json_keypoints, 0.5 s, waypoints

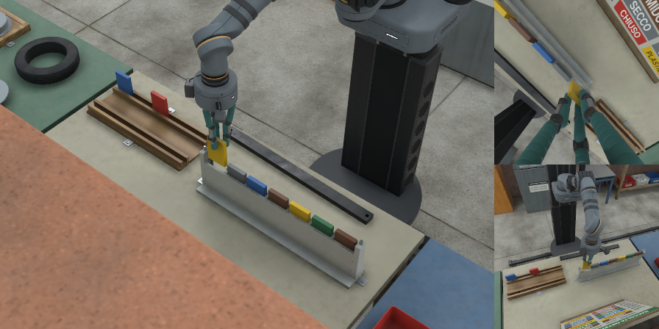R 687 -50 992, 1 1 -100, 100 0 1, 19. Base. Camera 1607 839 2254, -52 -45 -73, -64 77 -2
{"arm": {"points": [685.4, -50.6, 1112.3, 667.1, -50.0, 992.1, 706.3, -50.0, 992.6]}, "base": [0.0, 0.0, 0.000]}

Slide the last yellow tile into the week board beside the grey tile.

{"arm": {"points": [685.6, -50.3, 1103.5, 670.2, -49.9, 983.3, 703.7, -49.8, 983.7]}, "base": [0.1, 0.1, 0.000]}
